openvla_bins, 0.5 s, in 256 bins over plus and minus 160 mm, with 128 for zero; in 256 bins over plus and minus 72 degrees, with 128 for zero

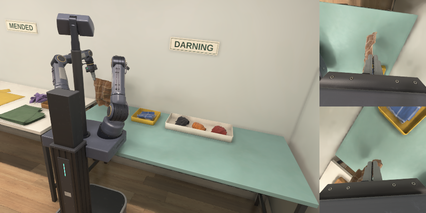R -366 -198 1777, -10 81 58, 47 55 -69, 2. L -592 -251 1825, 17 93 33, 26 -37 89, 2. Base. Camera 861, 8 -92 -40

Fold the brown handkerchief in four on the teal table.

128 128 128 128 128 128 8 128 128 128 128 128 128 9 128 128 128
